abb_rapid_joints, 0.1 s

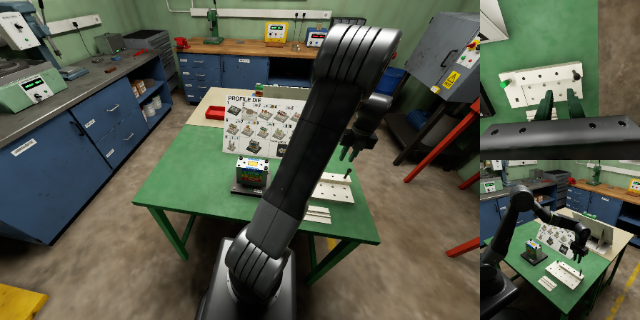R joints 28 39 75 0 67 -24, 508 -310 1029, -1 0 -100, -5 -100 0, 24. Torso joints 493. Base. Camera -88 14 1538, 70 13 -70, 18 -98 0
MoveAbsJ [27.6,38.7,74.5,-0.4,67.3,-24.4], vmax, fine, tool0;
g_MoveTo 23.8;
Set_torso [493.5];
Set_base [0.0,0.0,0.0];

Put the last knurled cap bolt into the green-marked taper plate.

MoveAbsJ [30.2,42.8,71.8,-0.4,65.6,-42.5], vmax, fine, tool0;
